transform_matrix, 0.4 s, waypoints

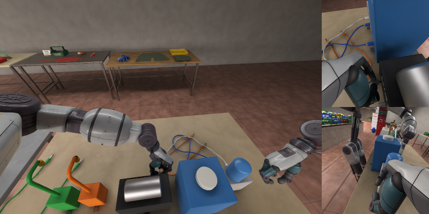R 232 -499 992, -38 5 -92, 12 99 0, 10, tips 24 36 133, 26 80 135, 9 54 93. L 351 -24 883, -41 33 -85, -14 90 41, 0, tips 22 -43 133, 27 -71 135, 9 -56 79. Base. Camera 129 -10 1548, 75 -9 -65, -11 -99 0
right matrix: -0.918 0.118 -0.378 0.232 0.108 0.993 0.046 -0.499 0.380 0.002 -0.925 0.992; gripper: 0.010; thumb: 0.024 0.036 0.133; index: 0.026 0.080 0.135; middle: 0.009 0.054 0.093
left matrix: -0.903 -0.141 -0.405 0.351 -0.288 0.900 0.327 -0.024 0.319 0.412 -0.854 0.883; gripper: 0.000; thumb: 0.022 -0.043 0.133; index: 0.027 -0.071 0.135; middle: 0.009 -0.056 0.079
base: 0.000 0.000 0.000

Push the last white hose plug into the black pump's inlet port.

right matrix: -0.920 0.118 -0.374 0.230 0.108 0.993 0.046 -0.498 0.377 0.002 -0.926 0.993; index: 0.027 0.080 0.135; middle: 0.009 0.054 0.092
left matrix: -0.906 -0.138 -0.401 0.331 -0.282 0.901 0.329 -0.022 0.316 0.411 -0.855 0.883; thumb: 0.028 -0.066 0.120; index: 0.032 -0.048 0.120
